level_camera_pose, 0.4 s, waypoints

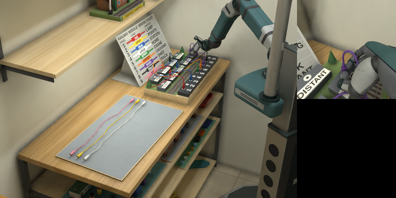R 251 1211 2511, -63 75 18, 24 -3 97, 1, tips 18 35 106, 19 58 107, 7 43 69. Base. Camera 2102, 0 52 85, 100 0 0
R563803878437575518524497597001t500500500i500500500m500500500 B500500500

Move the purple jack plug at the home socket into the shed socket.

R574781873438576521528496596011t499493501i498508501m500500505
